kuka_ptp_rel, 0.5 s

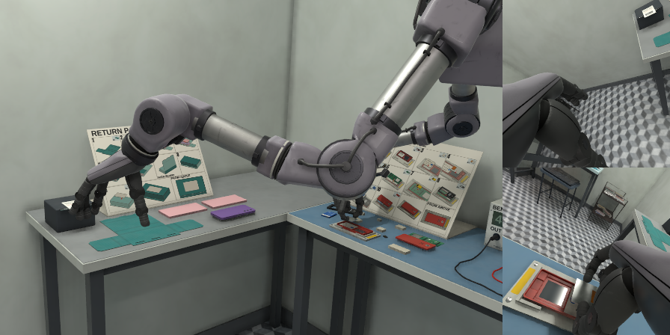R joints -14 35 83 76 -63 -73, 291 -397 34, -12 8 -99, 58 82 -1, 17, tips 15 24 109, 23 66 110, 5 45 65, -12 42 58, -28 39 53. L joints 22 23 86 24 -72 -2, 592 425 266, 0 0 -100, -100 0 0, 96, tips 15 12 123, 26 -105 124, 5 -106 125, -16 -106 122, -40 -102 103. Torso joints 730. Base. Camera 44 1195 607, 34 -91 -25, -93 -36 4

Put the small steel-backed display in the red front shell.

R: PTP_REL {A1 -6.37, A2 -1.09, A3 3.64, A4 -0.76, A5 6.94, A6 -0.63}
R: GRIP(1.3)
L: PTP_REL {A1 -0.08, A2 -0.04, A3 0.06, A4 -0.03, A5 0.00, A6 0.04}
